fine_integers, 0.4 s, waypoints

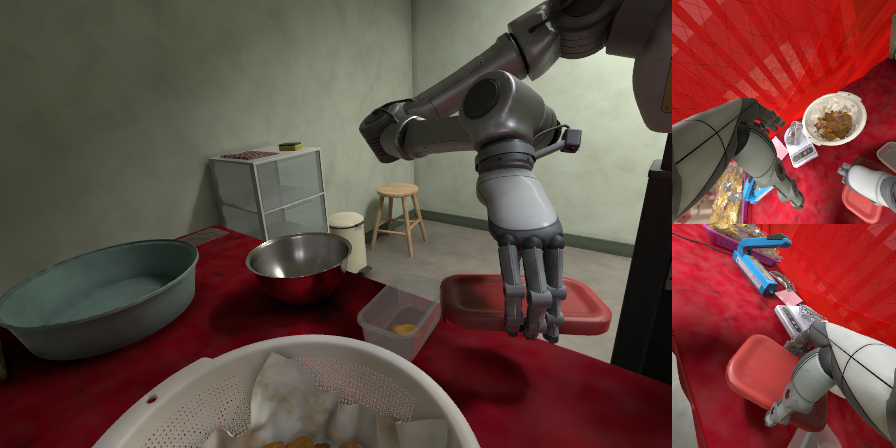R 501 -174 120, 0 0 -100, 83 55 0, 94, tips 10 -5 134, 25 107 136, 7 105 135, -11 105 131. L 552 -109 465, 0 0 -100, -100 0 0, 104, tips 9 10 133, 25 -112 135, 6 -113 135, -11 -113 131. Camera 897 -68 360, -66 -67 -34, -69 72 -9
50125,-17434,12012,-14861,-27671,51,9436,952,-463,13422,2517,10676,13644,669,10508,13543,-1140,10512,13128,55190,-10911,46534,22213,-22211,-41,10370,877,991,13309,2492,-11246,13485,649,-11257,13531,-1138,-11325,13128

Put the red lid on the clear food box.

50217,-23698,12923,-8374,-30251,-1,7931,754,1597,13624,2414,9696,13800,652,9738,13544,-1144,10025,13242,55161,-10931,46548,22212,-22219,-14,10370,877,991,13309,2492,-11246,13485,649,-11257,13531,-1138,-11325,13129
